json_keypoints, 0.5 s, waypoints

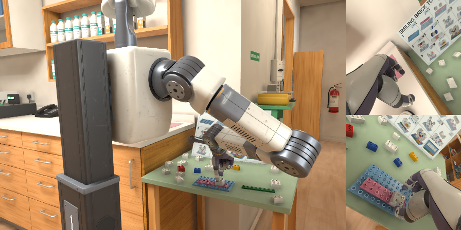R 404 -123 48, 2 1 -100, 97 25 2, 27, tips 15 18 124, 15 76 125, 6 44 65, -10 42 58, -22 41 52. L 501 270 330, -1 -1 -100, -100 -7 1, 36, tips 15 -10 124, 15 -78 125, 7 -44 74, -10 -40 66, -21 -39 60. Base. Camera -473 -663 447, 74 66 -14, 67 -74 -3
{"right": {"points": [402.1, -124.8, 167.8, 381.4, -129.3, 47.4, 426.7, -117.4, 48.3], "thumb": [15.1, 18.3, 123.6], "index": [15.4, 76.4, 125.1], "middle": [6.1, 43.7, 65.2], "ring": [-9.8, 41.8, 57.5], "little": [-22.0, 40.7, 52.4]}, "left": {"points": [501.5, 271.1, 449.6, 473.0, 268.3, 329.7, 528.8, 272.4, 329.4], "thumb": [15.1, -10.3, 124.4], "index": [15.4, -78.4, 125.3], "middle": [6.5, -43.9, 74.0], "ring": [-10.1, -40.2, 66.4], "little": [-21.1, -39.0, 59.7]}, "base": [0.0, 0.0, 0.000]}

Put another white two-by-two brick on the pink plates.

{"right": {"points": [491.9, -34.5, 208.1, 469.4, -41.4, 87.9, 515.9, -25.9, 88.3], "thumb": [14.9, 16.8, 124.3], "index": [15.3, 77.1, 125.3], "middle": [6.1, 43.3, 73.2], "ring": [-9.8, 40.9, 64.7], "little": [-21.6, 39.8, 58.3]}, "left": {"points": [586.7, 198.4, 345.8, 569.1, 181.1, 225.9, 603.1, 215.6, 225.7], "thumb": [15.2, -16.7, 124.4], "index": [15.4, -76.4, 125.4], "middle": [5.5, -43.9, 74.0], "ring": [-10.2, -40.3, 66.1], "little": [-21.2, -39.0, 60.5]}, "base": [-0.1, 0.0, 0.000]}
